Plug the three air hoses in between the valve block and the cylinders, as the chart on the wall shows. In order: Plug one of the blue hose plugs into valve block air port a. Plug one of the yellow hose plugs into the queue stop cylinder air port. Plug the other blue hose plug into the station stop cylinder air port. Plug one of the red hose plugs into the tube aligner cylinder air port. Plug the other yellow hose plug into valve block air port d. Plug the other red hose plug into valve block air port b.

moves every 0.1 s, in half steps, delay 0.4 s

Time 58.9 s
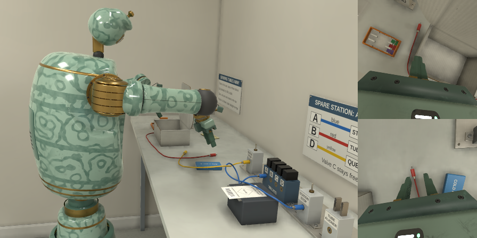C513 R540611601535593513537499407032e520549522 L477601691545586522544500410000e382566669

hold
hold
hold
R501500498 L498500499500498500500
L498502499
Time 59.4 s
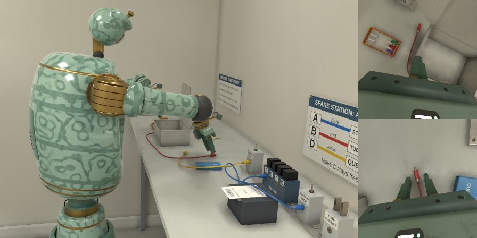C513 R540618604536592514538499407032e518554525 L477601691545586522544500410000e382566669

L501504498
L501504498
hold
hold
hold
L498500499
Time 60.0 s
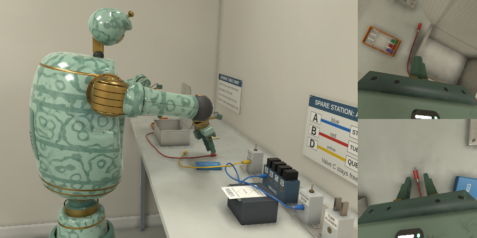C513 R540618603536592514538499407032e518554525 L477601691545587522545500411000e382566669

L498502501
L499502504
L499502502
L500504500
hold
L498502499
L498504499
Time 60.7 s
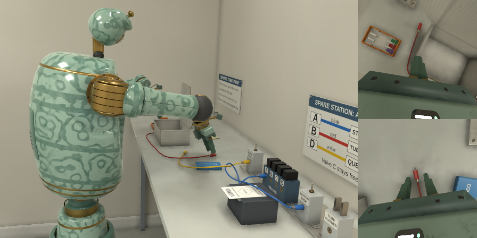C513 R540618603536592514538499407032e518554525 L477602691545586522545500411000e382566669

hold
L501504498
hold
hold
hold
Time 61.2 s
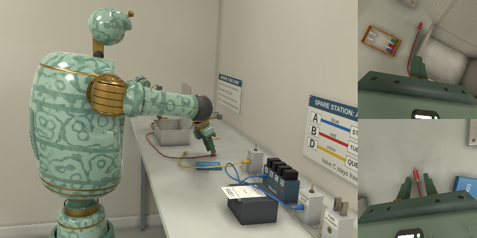C513 R540618603536592514538499407032e518554525 L477603691545586522545500411000e382567669

R499502502
R501504504501500502500 L498504499
R503506505
R503508505
R503508505
R503508503
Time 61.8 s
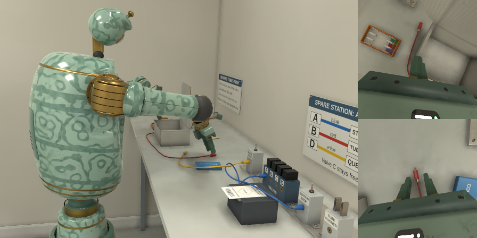C513 R540619603536592514538499407032e518554525 L477603691545586523545500411000e382567669

R502510501
R500512500
R498510499
R498510499
R500510500
